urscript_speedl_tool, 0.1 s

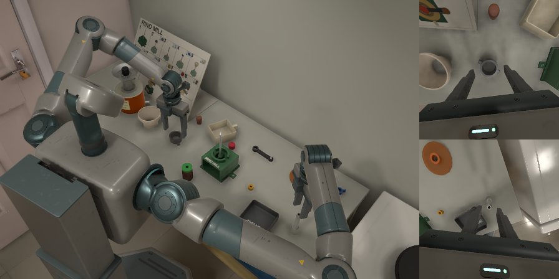R 293 1077 711, 0 100 1, 24 1 -97, 41. L -152 1162 1158, 0 100 0, 85 0 -52, 82. Base. Camera 1217, 0 72 69, 100 0 0

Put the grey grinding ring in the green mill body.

speedl(in_tool([0.000, 0.000, 0.000, 0.00, 0.00, 0.00]), a=5) # right
rq_move(172) # right
speedl(in_tool([0.000, -0.002, 0.063, 0.00, 0.00, 0.00]), a=5) # left
rq_move(92) # left
set_base([0.000, 0.000, 0.00])
